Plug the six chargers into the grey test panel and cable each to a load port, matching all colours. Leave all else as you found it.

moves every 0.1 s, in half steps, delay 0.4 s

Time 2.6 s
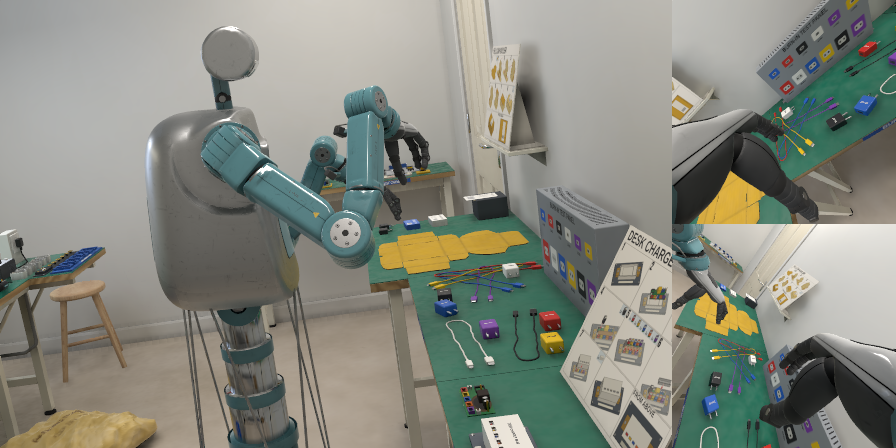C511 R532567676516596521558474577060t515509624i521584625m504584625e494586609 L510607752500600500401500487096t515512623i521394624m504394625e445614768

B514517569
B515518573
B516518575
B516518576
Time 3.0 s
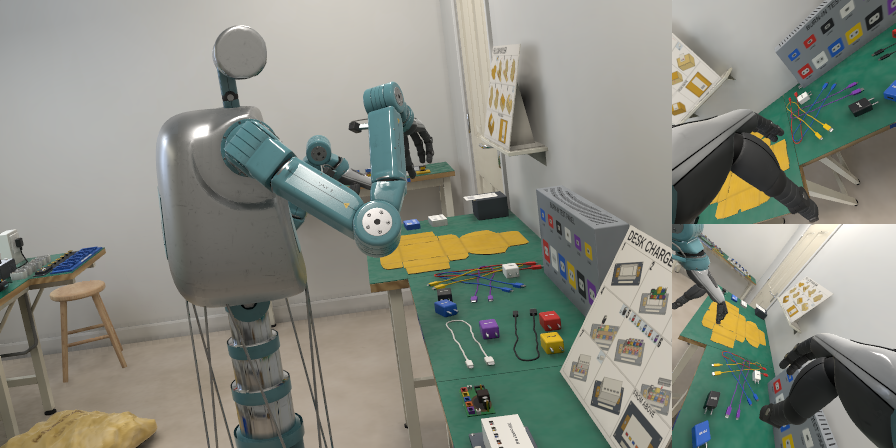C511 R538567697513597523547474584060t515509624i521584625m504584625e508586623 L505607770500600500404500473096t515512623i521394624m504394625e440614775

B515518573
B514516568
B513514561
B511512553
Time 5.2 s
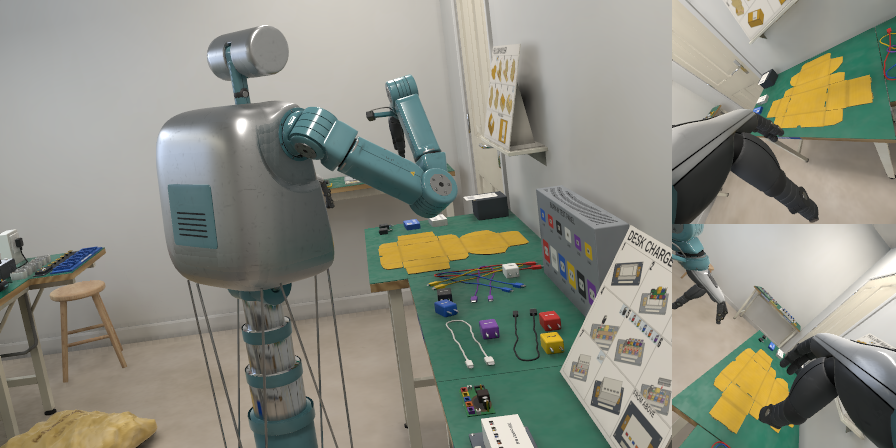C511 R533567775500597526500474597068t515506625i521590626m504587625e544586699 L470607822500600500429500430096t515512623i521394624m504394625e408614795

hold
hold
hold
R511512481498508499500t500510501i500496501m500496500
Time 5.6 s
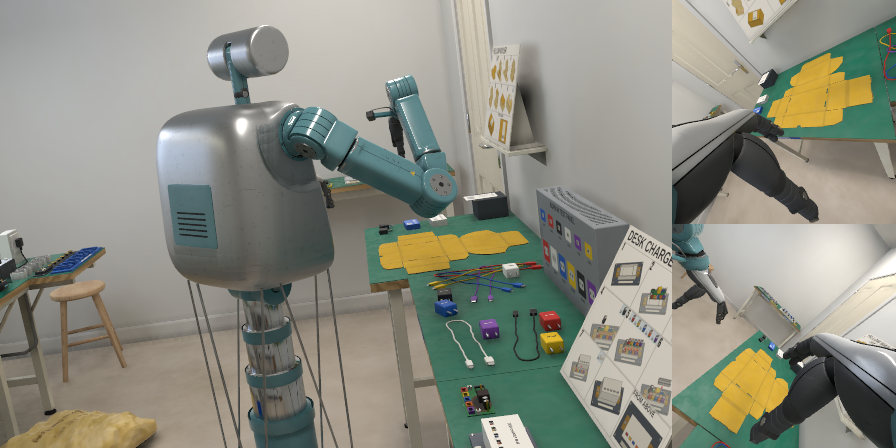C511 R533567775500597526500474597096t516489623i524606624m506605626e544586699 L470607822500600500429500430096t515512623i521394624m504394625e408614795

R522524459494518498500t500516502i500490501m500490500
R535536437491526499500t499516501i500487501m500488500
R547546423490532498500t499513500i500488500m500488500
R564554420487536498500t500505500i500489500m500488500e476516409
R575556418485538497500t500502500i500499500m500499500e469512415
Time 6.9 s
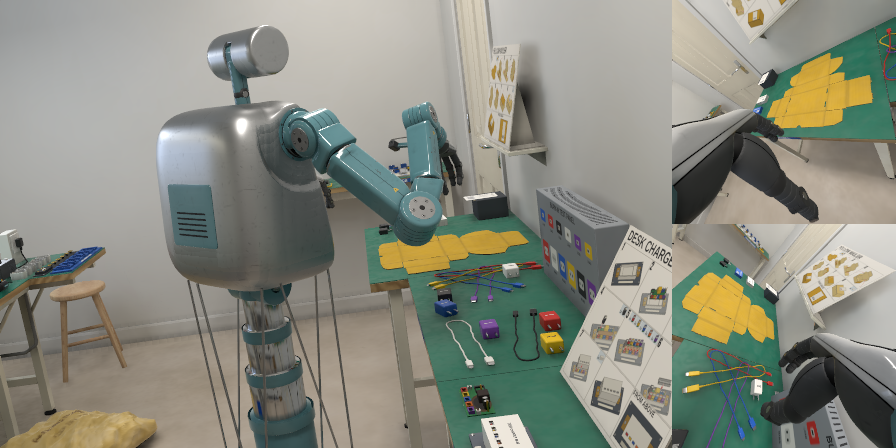C511 R561591736514599503552491585057t515513624i524585626m507585625e531592663 L470607822500600500429500430096t515512623i521394624m504394625e408614795

R534558404486540495500
R547558406483540496500
R554558406485540497500
R556560407485540497500
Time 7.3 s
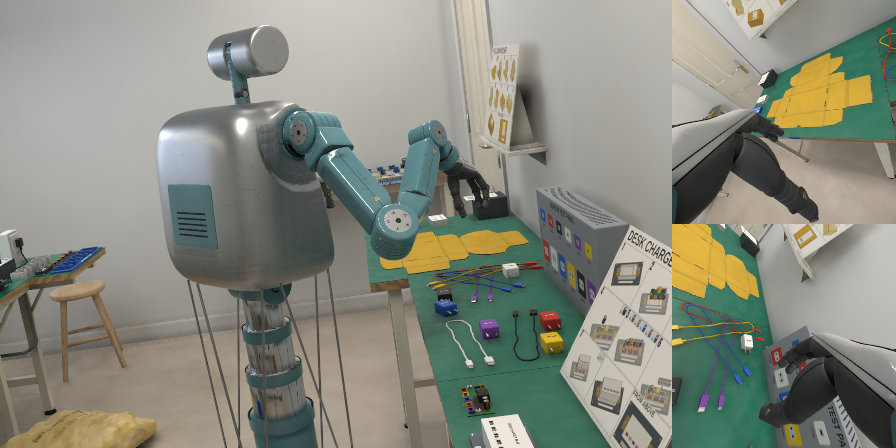C511 R569603714514598489574497567060t515509625i524584626m507585625e517595651 L470607822500600500429500430096t515512623i521394624m504394625e408614795

R556560407486540495500
R556558407486540495500
R556558407485540497500
R553560410485538497500
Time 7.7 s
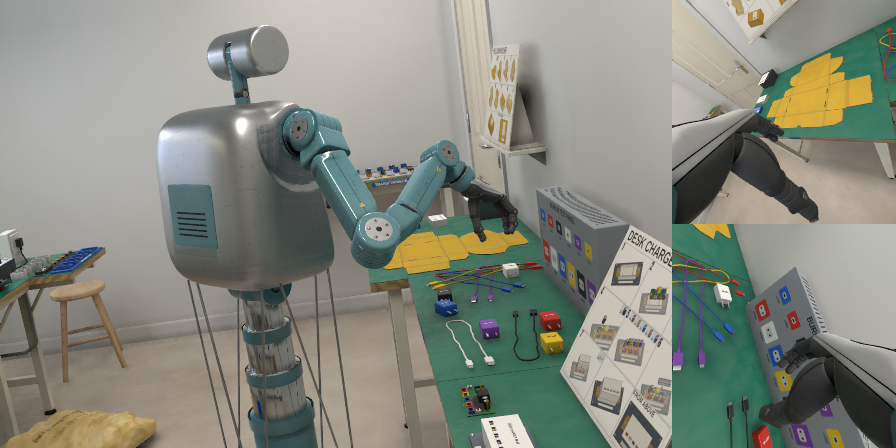C511 R579615694511596475590501543060t515509625i524584626m507585625e507596647 L470607822500600500429500430096t515512623i521394624m504394625e408614795

R545568426488532496500
R532572447492524497500
R518566474497512498500
R507554493498504499500
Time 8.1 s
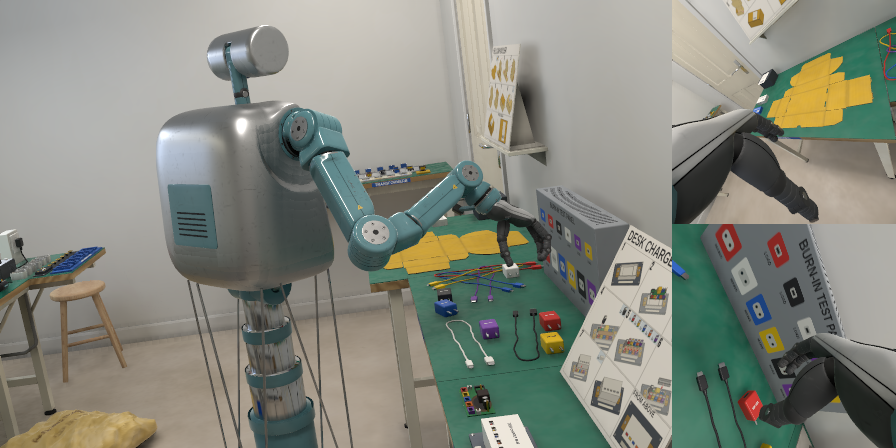C511 R590627673504593463599502515060t515509625i524584626m507585625e505598647 L470607822500600500429500430096t515512623i521394624m504394625e408614795

R500532500
R499512502
hold
hold
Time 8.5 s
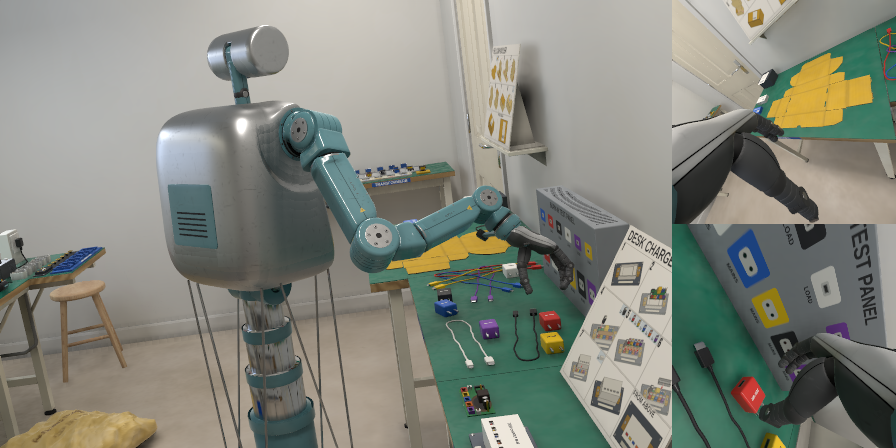C511 R595640663500591458600501501060t515509625i524584626m507585625e506600651 L470607822500600500429500430096t515512623i521394624m504394625e408614795

R499518494501502498500t500505500i500495500m500495500
R498536486
R495546482i500495500m500495500
R496546485t500504500i500495500m500495500
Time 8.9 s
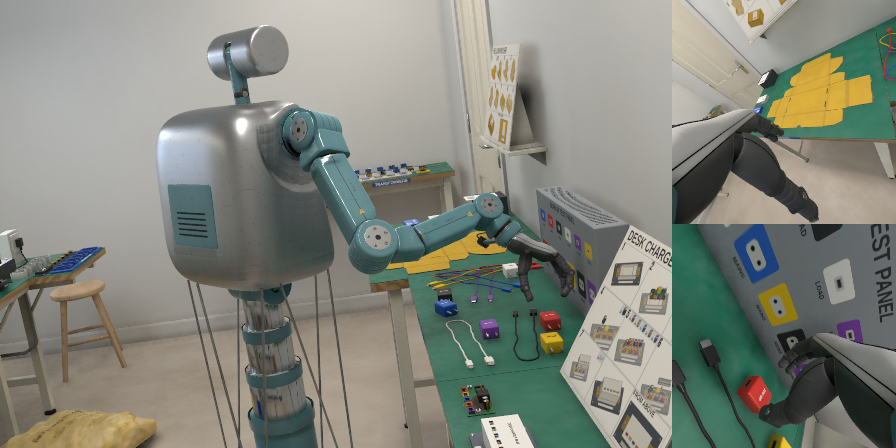C511 R595643663500590457600500501060t515509625i524584626m507585625e505601652 L470607822500600500429500430096t515512623i521394624m504394625e408614795

R496542492500502500500t500504500i500495500m500495500
R497530498t500504500i500495500m500495500
R500516500t500504500i500494500m500495500
Rt500504500i500494500m500495500
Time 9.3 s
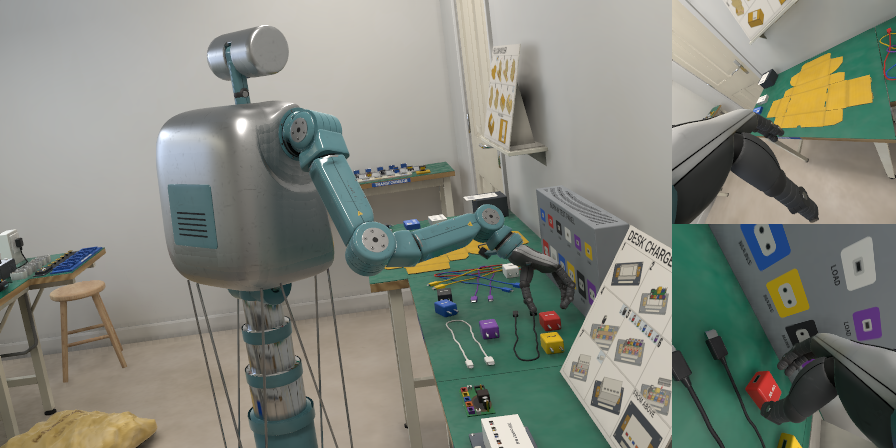C511 R595650660500591458600500500051t515514625i524579626m507579625e504602653 L470607822500600500429500430096t515512623i521394624m504394625e408614795

Rt500504500i500494500m500495500
Rt500504500i500494500m500495500
Rt500505500i500494500m500495500
Rt500501500i500498500m500499500
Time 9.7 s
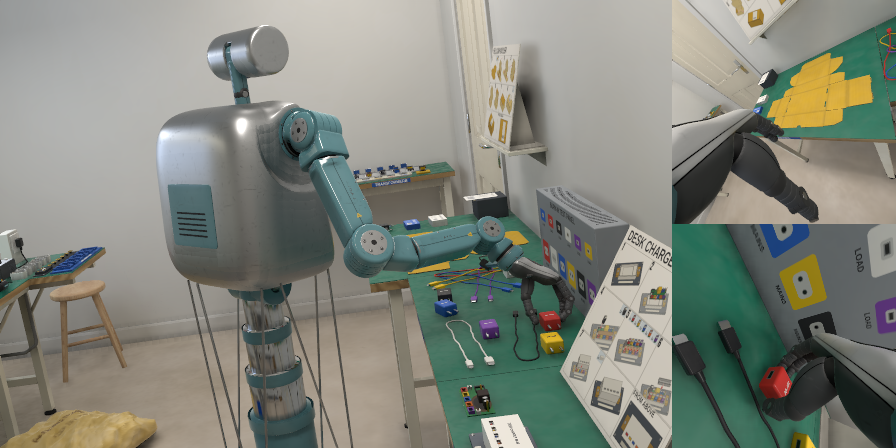C511 R595655660500591458600500499040t515518625i524572626m506573625e503603654 L470607822500600500429500430096t515512623i521394624m504394625e408614795

Rt500510498i499495499m500497499
R500496500t501520495i499491497m499493497
R499474502500498500500t502527492i498488496m499489495
R500452510500494500500i498487496
R497446542500478500500t502526493i498485496m500487496e503482475
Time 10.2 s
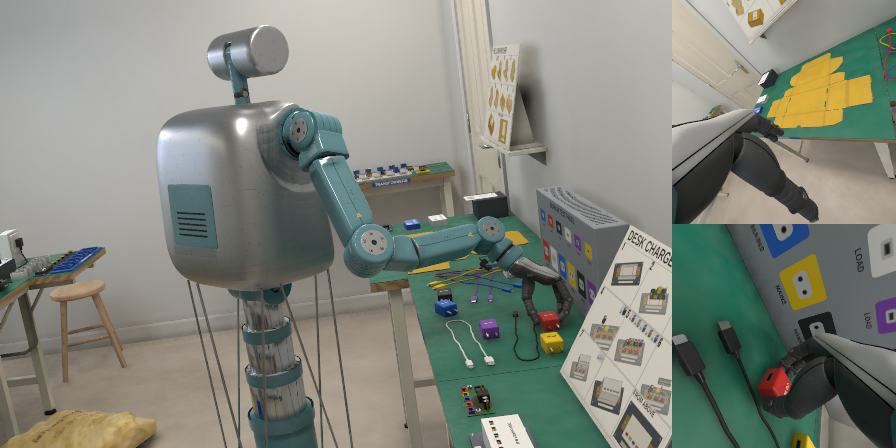C511 R595655660500591458600500499033t515520625i524567626m507568626e503603654 L470607822500600500429500430096t515512623i521394624m504394625e408614795

R494454574500460500500
R491470596500448500500m500488496
R491484606500444500500
R491492611500442500500
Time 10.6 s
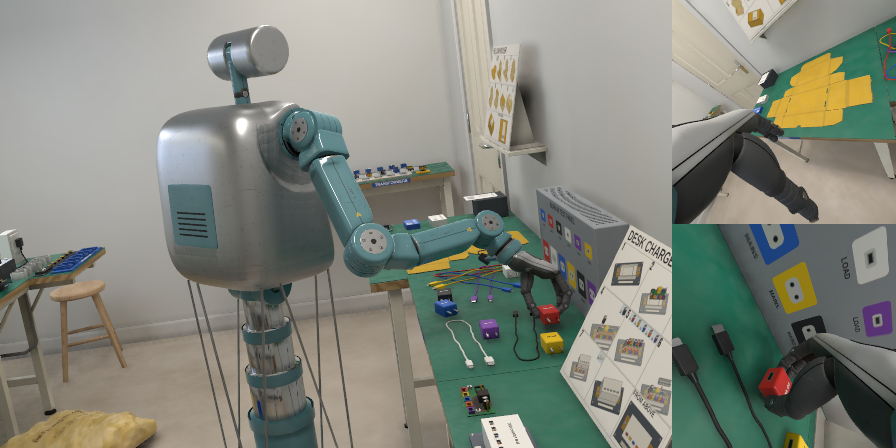C511 R594650660501591458600500501030t515523624i523568626m506568625e503602653 L470607822500600500429500430096t515512623i521394624m504394625e408614795

R491492611500440500500
R492492609500440500500
R493492610502440501500
R493492610502440501500
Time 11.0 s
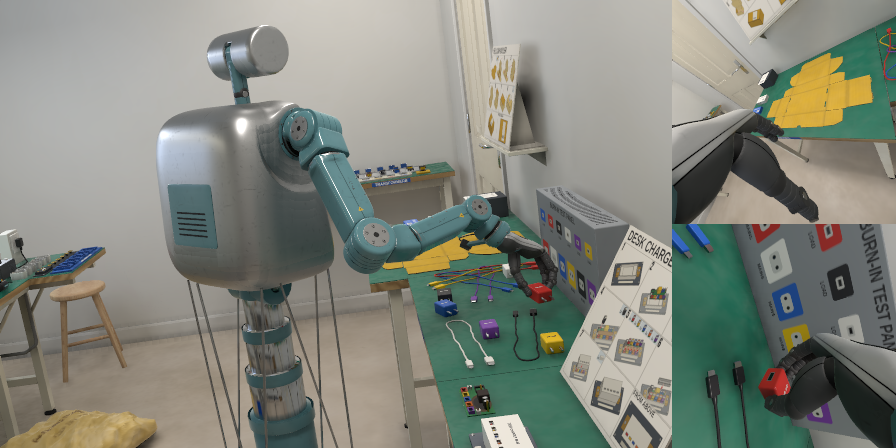C511 R594643679515591460594500534030t515522624i524567626m507568625e504599649 L470607822500600500429500430096t515512623i521394624m504394625e408614795

R493492607500440500500
R493492607500440500500
R494490609500440500500t504526493i498486496
R498490606502442501500
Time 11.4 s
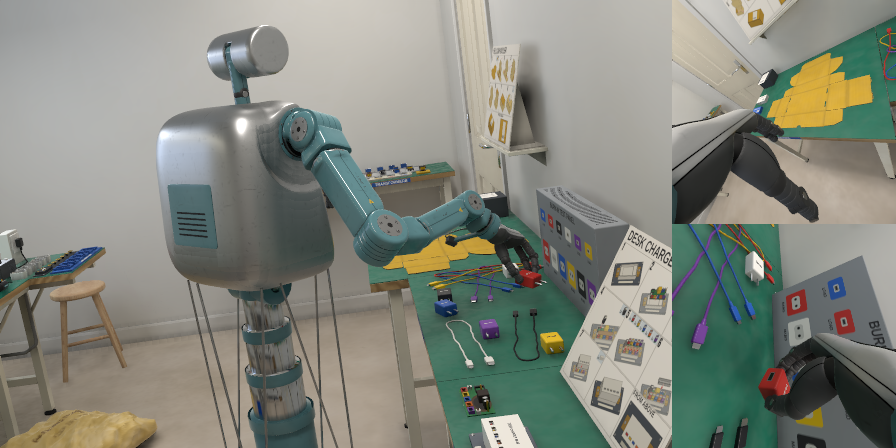C511 R592642703530590470571500571030t515522624i524567626m507568625e511595648 L469607822500600500429500430096t515512623i521394624m504394625e408614795

R504492598502446501500
R522496577500458500500
R541502553500470500500
R548504529502484501500
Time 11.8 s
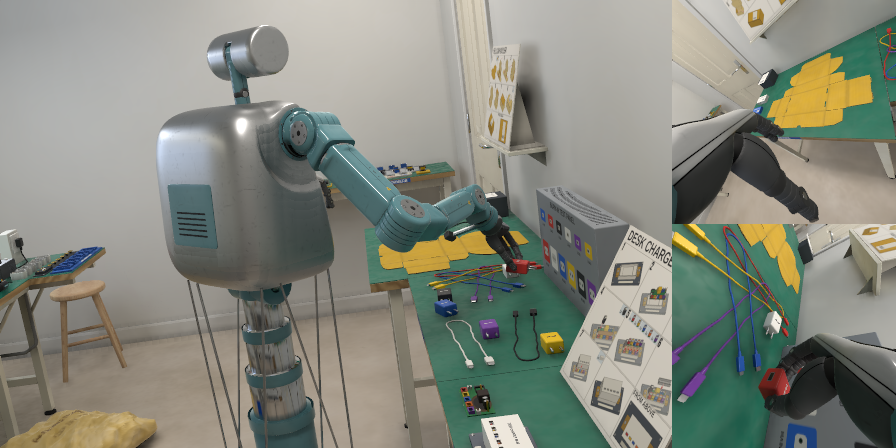C511 R591640726540590485534501594030t515522624i524567626m507568625e524590652 L470607822500600500429500430096t515512623i521394624m504394625e408614795

R542504510
R524502500
hold
hold
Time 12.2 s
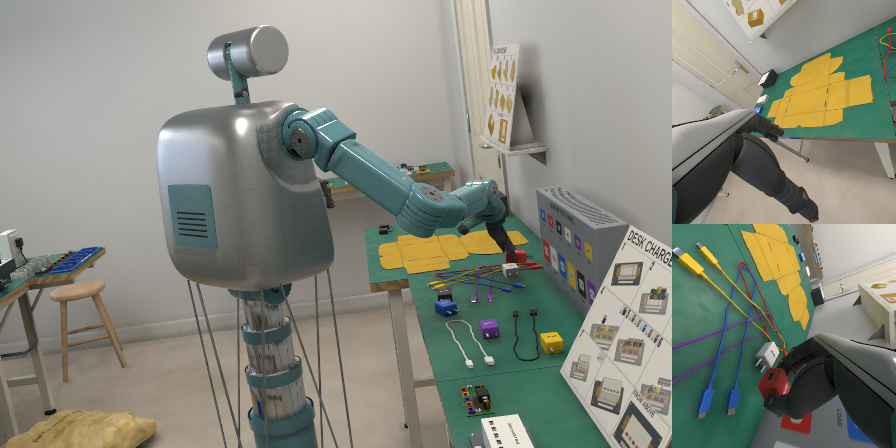C511 R595640743543590497503501600030t516522625i524567626m507567625e535587662 L470607822500600500429500430096t515512623i521394624m504394625e408614795

hold
R500500500500500497500
R500500500501500496500
R500498500502500494500
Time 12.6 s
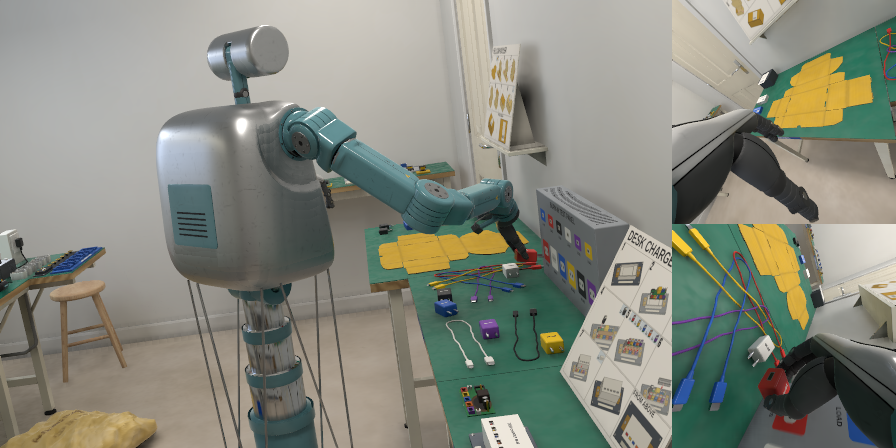C511 R601640744542591499501501600030t516522625i524567626m507567625e537587666 L470607822500600500429500430096t515512623i521394624m504394625e408614795

R502498501500500493500
R500500500499500494500
R499500502501500496500
R500500500502500494500
R500498500502500494500
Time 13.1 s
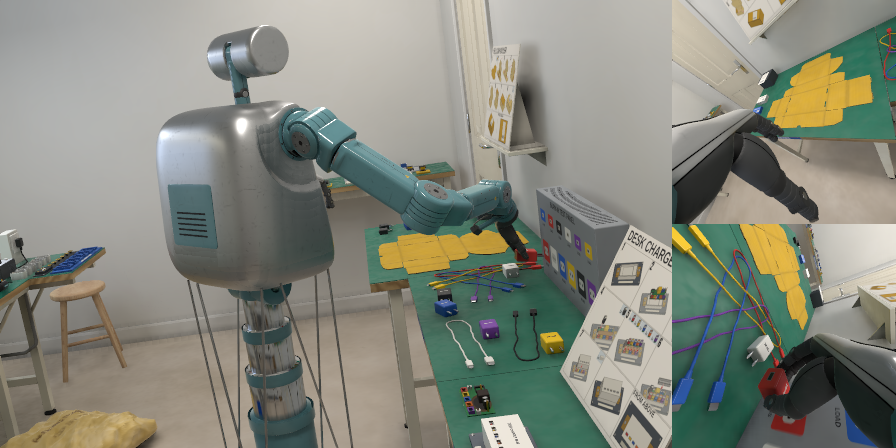C511 R601640745545589500501500600030t516522625i524567626m507567625e537587666 L470607822500600500429500430096t515512623i521394624m504394625e408614795

R500500500500500493500
hold
R502500501501500496500
R502498501502500494500t502526492
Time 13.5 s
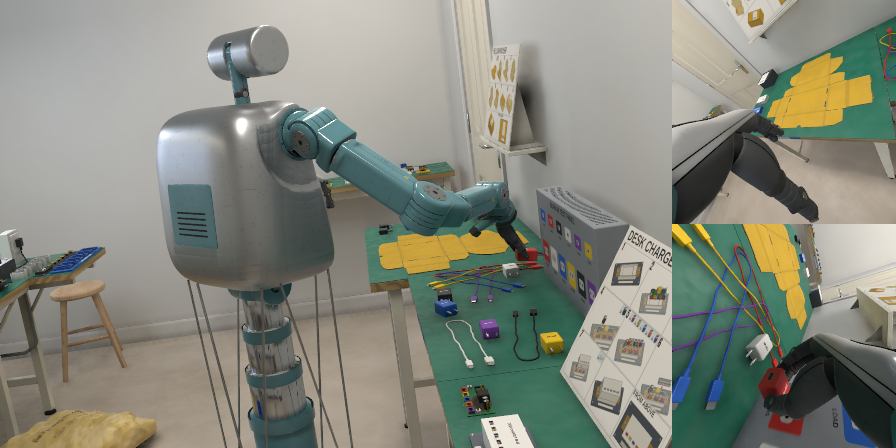C511 R601640745549587500501500600030t516522625i524567626m507567625e536587665 L470607822500600500429500430096t515512623i521394624m504394625e408614795

R499498502500500493500
R499498502500500493500
R500500500502500494500
R500500500501500496500
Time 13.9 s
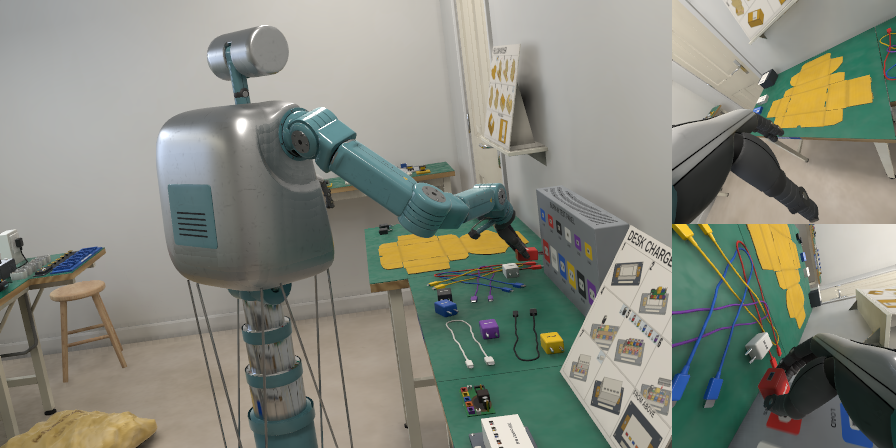C511 R601640745552585500501499600030t516522625i524567626m507567625e535588665 L470607822500600500429500430096t515512623i521394624m504394625e408614795

R500500500500500497500
hold
hold
hold
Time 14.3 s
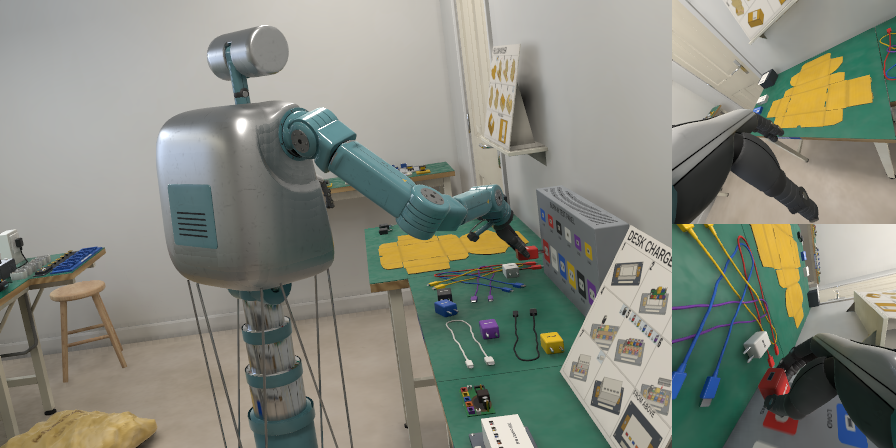C511 R602640745556583501501498600030t516522624i524567626m507567625e534589664 L470607822500600500429500430096t515512623i521394624m504394625e408614795

R503502500502498501500
R507502500
R510500500
R510498500
R507498500
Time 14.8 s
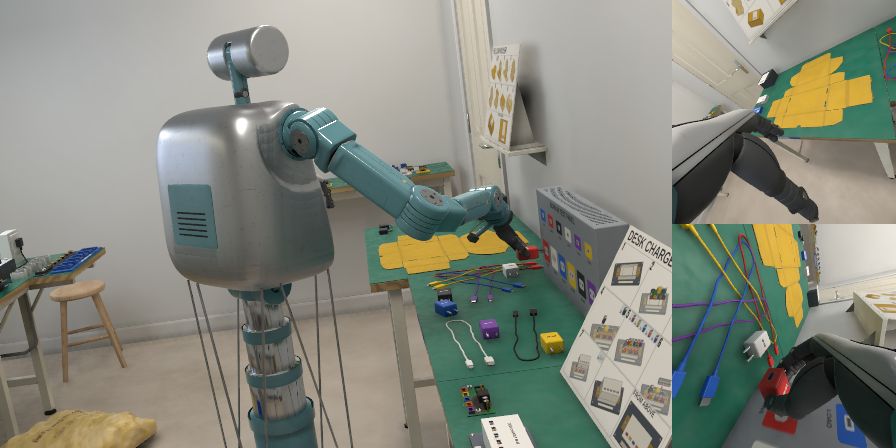C511 R602640745557582501501499600030t516522624i524567626m507567625e534589664 L470607822500600500429500430096t515512623i521394624m504394625e408614795

R506500499
hold
R500500500
hold
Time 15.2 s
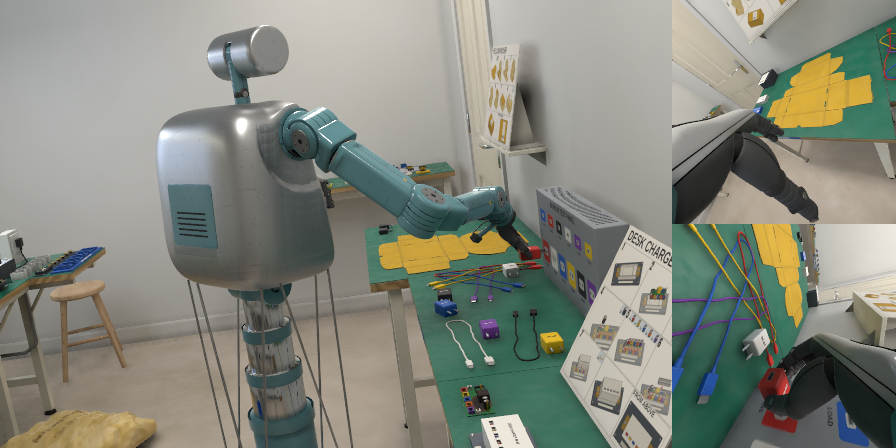C511 R603640745557582502500498600030t516522624i524567626m507567625e535588664 L470607822500600500429500430096t515512623i521394624m504394625e408614795

Rt502531490i498483495m499486495
R503500500t505544481i497476491m498479491
R508498499t505547478i497475490m498478489
R511498498t505548477i496473489m499477489
R514498498
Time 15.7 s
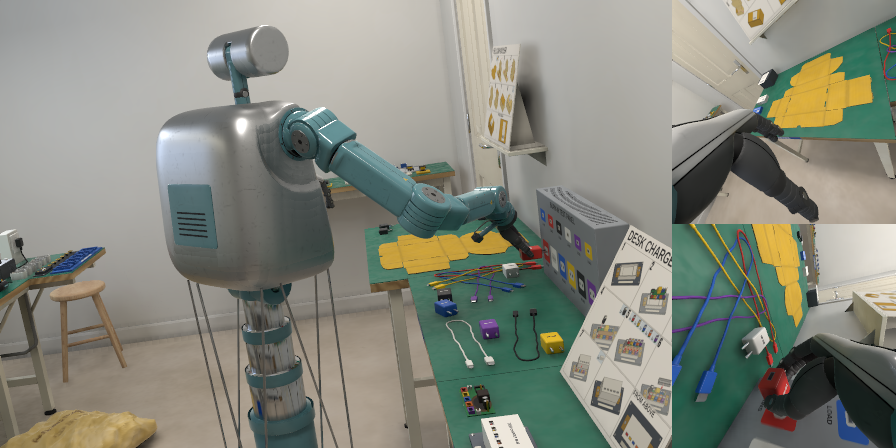C511 R604640745557582502500498600030t516522624i524567626m507567625e535588665 L470607822500600500429500430096t515512623i521394624m504394625e408614795

R517498497
R520496497
R518498495
R516496494
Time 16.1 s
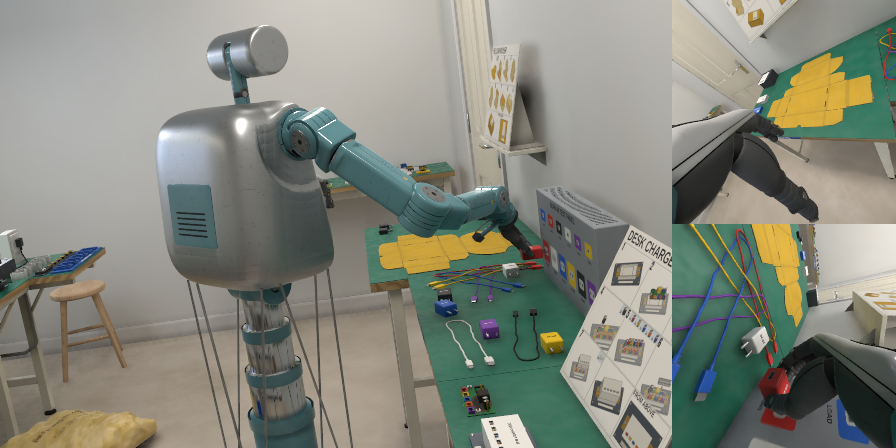C511 R604640745556583502500498600029t516523624i521567626m506567625e535588665 L469607822500600500429500430096t515512623i521394624m504394625e408614795

R519496494
R523496494
R526496494
R527494492
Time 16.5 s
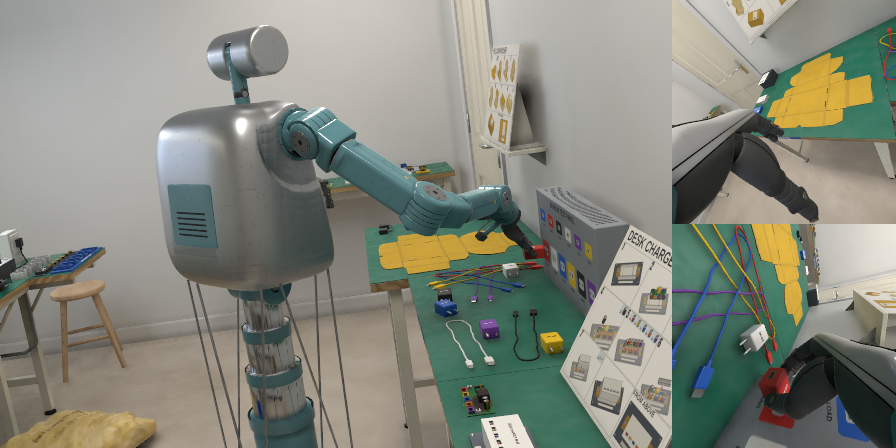C511 R606640745556583502499498600029t516523624i520567626m507567625e536587666 L469607822500600500429500430096t515512623i521394624m504394625e408614795

R530494492
R535496493
R537494492
R537494492
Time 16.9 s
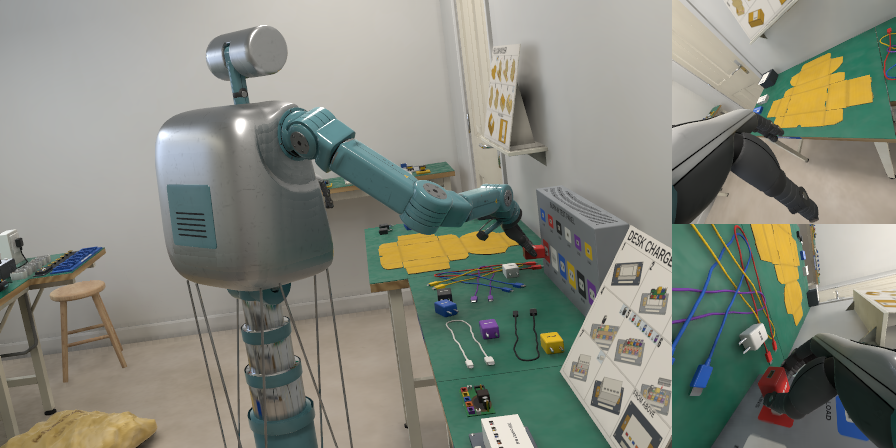C511 R607639745556583502499498600029t518524624i520567626m508567625e537587666 L469607822500600500429500430096t515512623i521394624m504394625e408614795

R537496492
R536496491
R527496492
R515498496503504495500
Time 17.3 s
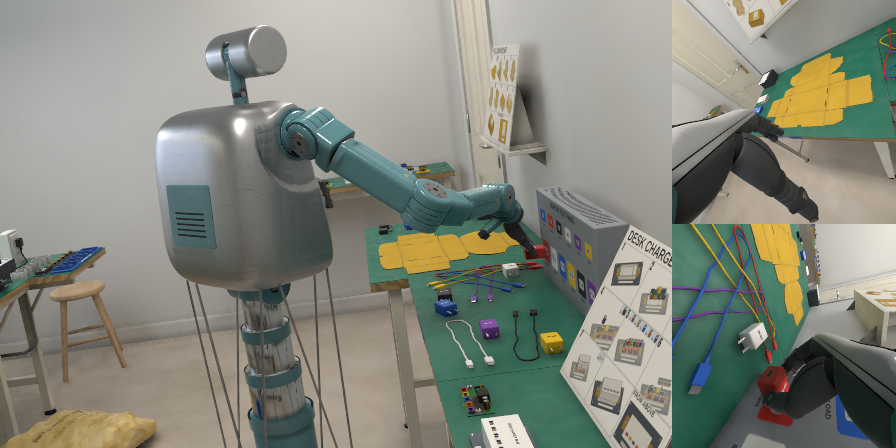C511 R607639745555584502499499600029t520524624i520568626m508567625e538587667 L469607822500600500429500430096t515512623i521394624m504394625e408614795

R507500497
R501500498
R501500498
R503500500
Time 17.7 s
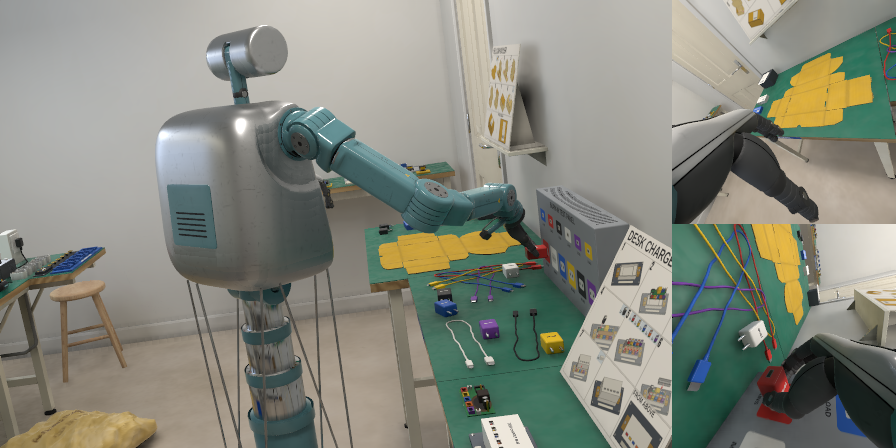C511 R608639745556583502499499600029t519524624i520568626m508567625e538587667 L469607822500600500429500430096t515512623i521394624m504394625e408614795

hold
hold
Rt503537486i501477492m498482492
Rt501513497i501493498m499493498
